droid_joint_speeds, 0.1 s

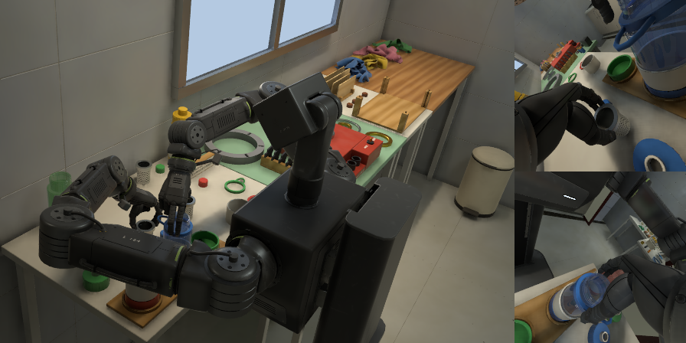R joints 105 36 -96 120 125 -56 -40, 343 0 973, 0 0 -100, -43 90 0, 70, tips 12 -2 104, 20 81 106, 5 81 106, -8 35 47, -19 35 43. L joints 92 22 -100 87 123 -57 -57, 473 -34 877, 0 0 -100, 34 94 0, 44, tips 13 -11 105, 20 -67 105, 5 -67 105, -8 -34 53, -17 -33 48. Torso joints 635. Base. Camera -254 817 1736, 39 -77 -51, -85 -52 13

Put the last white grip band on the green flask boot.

[0.29, 0.35, 0.21, 0.06, 0.32, -0.32, 0.07, 0.06, 0.009, 0.003, 0.000, 0.000, 0.000, 0.000, 0.000, 0.000, 0.000, 0.000, 0.007, 0.022, 0.000, -0.012, 0.012, 0.47, 0.01, 0.10, 0.05, 0.33, -0.26, 0.17, 0.64, 0.000, 0.000, 0.000, 0.000, 0.000, 0.000, 0.000, 0.000, 0.000, 0.000, 0.000, 0.000, 0.000, 0.000, 0.000, -0.004, 0.000, 0.000, 0.00]
